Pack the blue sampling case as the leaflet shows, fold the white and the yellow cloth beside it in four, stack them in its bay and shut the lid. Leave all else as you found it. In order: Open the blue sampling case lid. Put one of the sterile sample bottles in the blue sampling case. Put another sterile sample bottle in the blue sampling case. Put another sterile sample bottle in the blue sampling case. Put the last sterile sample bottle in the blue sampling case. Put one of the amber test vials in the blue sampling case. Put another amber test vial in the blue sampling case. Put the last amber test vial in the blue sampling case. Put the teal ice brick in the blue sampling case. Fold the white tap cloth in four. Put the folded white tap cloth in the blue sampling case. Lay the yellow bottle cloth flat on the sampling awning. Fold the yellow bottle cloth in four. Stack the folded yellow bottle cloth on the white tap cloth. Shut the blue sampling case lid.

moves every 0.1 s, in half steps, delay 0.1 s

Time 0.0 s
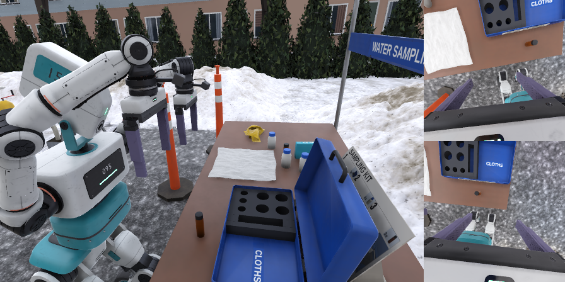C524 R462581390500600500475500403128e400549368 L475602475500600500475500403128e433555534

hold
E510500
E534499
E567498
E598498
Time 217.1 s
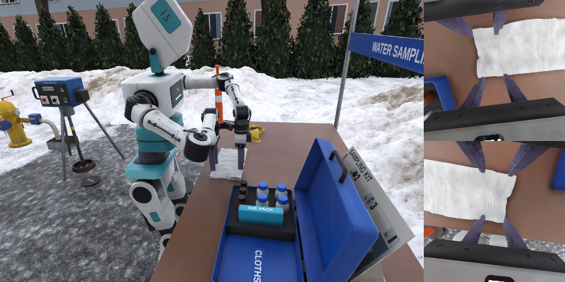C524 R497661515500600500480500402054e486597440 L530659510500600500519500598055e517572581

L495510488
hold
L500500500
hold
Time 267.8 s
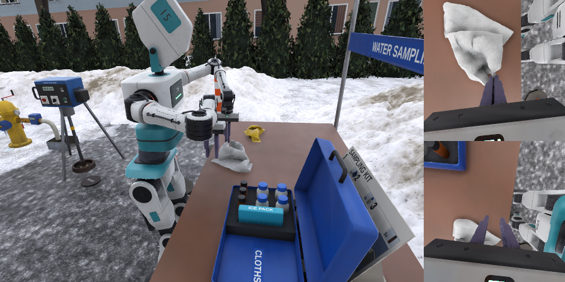C524 R496646514499600499404500530033e488577438 L518657579497599490401499513003e504560651

R511524571502526498500 L503498510488500503500
R509526572500526498500 L503498510486502503500
R507526574502526500500 L503498510486502503500
R507530572502528500500 L503498510488502503500
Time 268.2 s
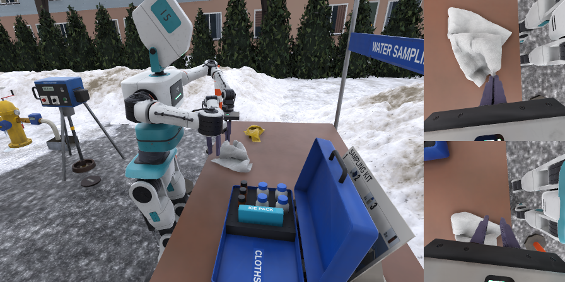C524 R498651531500600499413500549033e497580454 L518657581495598480401497514003e498563658

R506536566502526500500 L503498508488502503500
R505544552502522498500 L503498508486502503500
R503548536500520498500 L501498508488502503500
R502544522 L501498508490502503500
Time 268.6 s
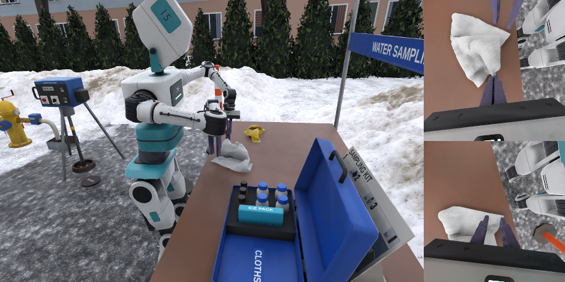C524 R500660543500600499424500564033e501586468 L519657583492595471401497516003e492565664

R503538510 L503500506494500503500
R502522502502500500500 L500500502
L500500500498500500500
hold
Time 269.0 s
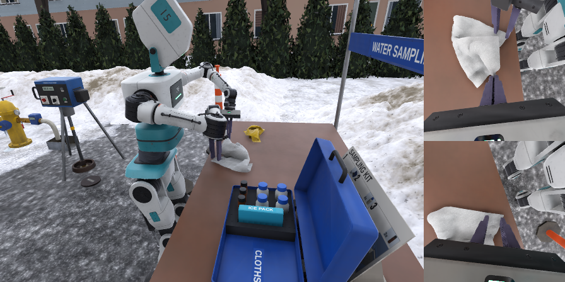C524 R500667546500600499426500567033e501591471 L519656584491594467401496516003e489567666

hold
R502506500
R502512500
R500516500
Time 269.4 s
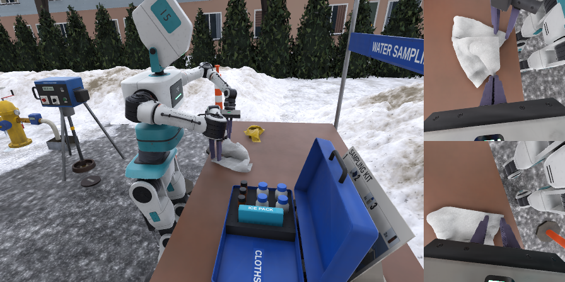C524 R500667546500600500426500567033e501591471 L519656584491594467401496516003e489567667

R500514500
R500508500
hold
hold
